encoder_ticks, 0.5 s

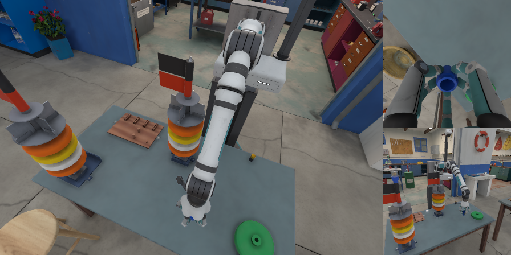R joints -2 72 63 0 45 -92, 725 30 182, 0 0 -100, -7 100 0, 35, tips 0 -26 146, 25 -8 145, 15 21 146, -15 20 145, -26 -8 146. Torso joints 793. Base. Camera 950 50 913, -65 -19 -74, -37 93 8
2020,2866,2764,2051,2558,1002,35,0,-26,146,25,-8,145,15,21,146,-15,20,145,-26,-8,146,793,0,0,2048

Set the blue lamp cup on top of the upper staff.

2047,2689,2874,2050,2629,788,20,0,-11,139,5,-3,135,2,4,135,-3,5,135,-5,-2,135,793,0,0,2048
